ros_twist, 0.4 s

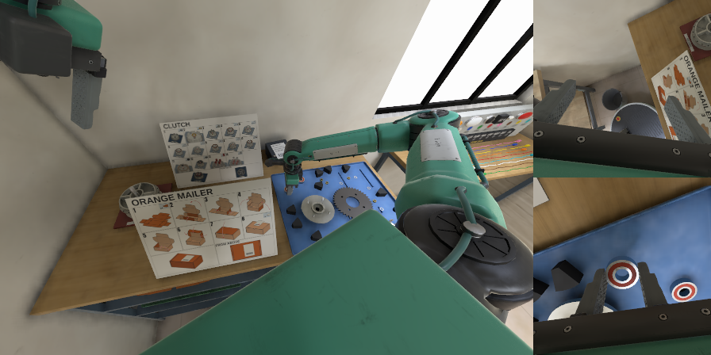R 492 -366 59, 0 0 -100, 87 -49 0, 38. L 379 98 589, 10 59 -80, 64 -65 -40, 110. Base. Head -30 49. Camera 123 -41 684, 57 -33 -75, -50 -87 0

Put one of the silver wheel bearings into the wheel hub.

right_twist: {linear: {x: 0.156, y: 0.051, z: 0.173}, angular: {x: 0.00, y: -0.02, z: -0.37}}
right_gripper: {position: 0.029}
left_twist: {linear: {x: 0.000, y: 0.000, z: 0.000}, angular: {x: 0.00, y: 0.00, z: 0.00}}
left_gripper: {position: 0.110}
cmd_vel: {linear: {x: 0.000, y: 0.000}, angular: {z: 0.000}}
head: {pan: 0.00, tilt: 0.00}
